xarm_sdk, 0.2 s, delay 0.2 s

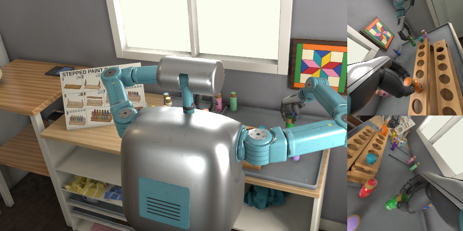R 565 -264 142, 2 0 -100, 50 87 1, 21, tips 15 27 124, 24 62 126, 6 64 125. L 458 75 193, 0 -1 -100, -64 77 -1, 26, tips 15 -26 125, 24 -67 125, 7 -67 126. Base. Camera -887 -479 1082, 75 40 -53, 41 -91 -10
right.set_servo_cartesian([565.5, -264.4, 141.9, 179.6, 0.8, 150.0])
right.set_gripper_position(186)
right.move_thumb(14.9, 27.1, 124.3)
right.move_index(24.0, 62.3, 125.6)
right.move_middle(6.0, 63.8, 124.6)
left.set_servo_cartesian([457.8, 75.3, 192.6, -179.3, -0.4, -140.5])
left.set_gripper_position(234)
left.move_thumb(15.4, -25.7, 125.0)
left.move_index(24.0, -67.3, 125.5)
left.move_middle(6.6, -66.8, 126.3)
base.move(0.0, 0.0, 0.0)

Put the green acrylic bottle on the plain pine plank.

right.set_servo_cartesian([534.9, -182.9, 194.1, 178.4, 3.3, 149.9])
right.set_gripper_position(54)
right.move_thumb(15.9, 38.2, 121.3)
right.move_index(22.9, 55.7, 123.8)
right.move_middle(5.6, 59.4, 123.1)
left.set_servo_cartesian([468.1, 99.7, 217.5, -179.4, -0.2, -137.1])
left.set_gripper_position(318)
left.move_thumb(15.4, -19.6, 124.0)
left.move_index(24.0, -73.6, 125.5)
left.move_middle(6.6, -73.7, 125.0)
base.move(0.0, -0.2, 0.0)
